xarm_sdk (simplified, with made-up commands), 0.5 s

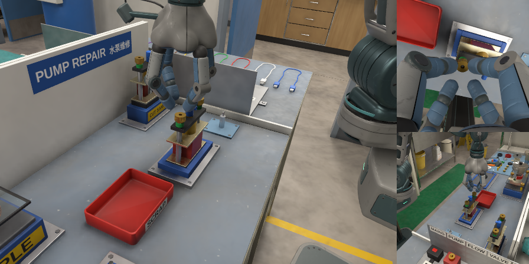R 487 317 172, 0 0 -100, -30 -95 0, 27, tips 0 -23 157, 23 0 157, 0 23 157, -23 0 157. Camera 186 699 408, 47 -70 -54, -80 -60 7
arm.set_servo_cartesian([487.2, 317.1, 172.0, 180.0, 0.1, -17.3])
arm.set_gripper_position(143)
arm.move_thumb(0.0, -23.1, 157.4)
arm.move_index(22.9, 0.0, 157.2)
arm.move_middle(0.0, 22.8, 157.1)
arm.move_ring(-22.9, 0.0, 157.2)

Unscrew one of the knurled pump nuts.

arm.set_servo_cartesian([486.7, 317.7, 145.5, 179.9, 0.1, -17.2])
arm.set_gripper_position(147)
arm.move_thumb(0.0, -23.4, 157.5)
arm.move_index(23.1, 0.0, 157.8)
arm.move_middle(0.0, 23.3, 157.3)
arm.move_ring(-23.1, 0.0, 157.8)
